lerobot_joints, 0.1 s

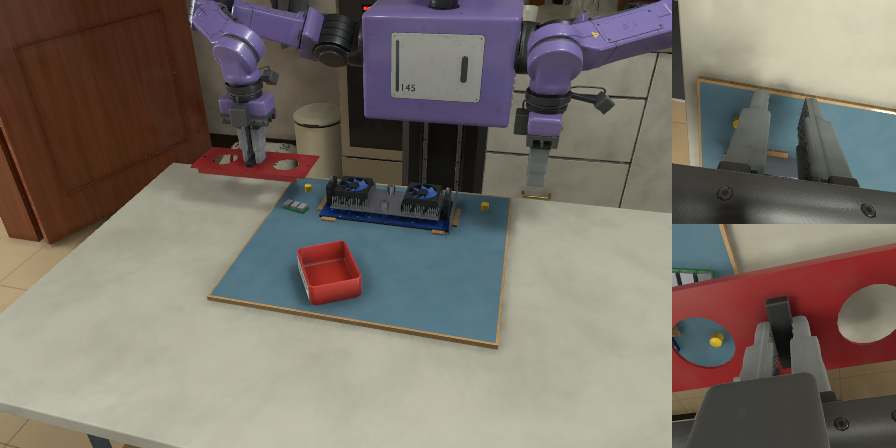R joints 143 68 45 116 -39 -106 74, 437 -310 103, 0 1 -100, 0 -100 -1, 15. L joints 134 56 58 116 -35 -103 -5, 438 224 117, 0 0 -100, 100 0 0, 25. Torso joints 633. Base. Camera 1385 177 610, -79 -27 -54, -29 95 -5
{"right_j1.pos": 142.6, "right_j2.pos": 68.3, "right_j3.pos": 45.4, "right_j4.pos": 116.4, "right_j5.pos": -38.5, "right_j6.pos": -105.6, "right_j7.pos": 73.9, "right_grip.pos": 16, "left_j1.pos": 133.7, "left_j2.pos": 56.3, "left_j3.pos": 57.6, "left_j4.pos": 116.5, "left_j5.pos": -35.1, "left_j6.pos": -102.7, "left_j7.pos": -5.3, "left_grip.pos": 26, "t1.pos": 632.9, "forward.pos": 0.0, "left.pos": 0.0, "turn_left.pos": 0.0}

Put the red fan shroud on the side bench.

{"right_j1.pos": 142.2, "right_j2.pos": 79.1, "right_j3.pos": 41.6, "right_j4.pos": 113.7, "right_j5.pos": -45.9, "right_j6.pos": -108.9, "right_j7.pos": 65.8, "right_grip.pos": 0, "left_j1.pos": 133.7, "left_j2.pos": 56.3, "left_j3.pos": 57.6, "left_j4.pos": 116.5, "left_j5.pos": -35.1, "left_j6.pos": -102.7, "left_j7.pos": -5.3, "left_grip.pos": 26, "t1.pos": 632.9, "forward.pos": 0.0, "left.pos": 0.0, "turn_left.pos": 0.0}
